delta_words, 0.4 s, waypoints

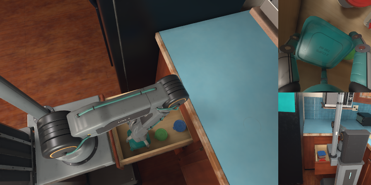R -15 1119 228, 0 100 0, 97 0 25, 137, tips 0 -76 148, 69 37 147, -66 35 148. Camera 1242, -1 90 43, 100 2 0

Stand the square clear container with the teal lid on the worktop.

R right 33 up 156 away 10 ccw 1 close 15t500511502i475491505m526491504
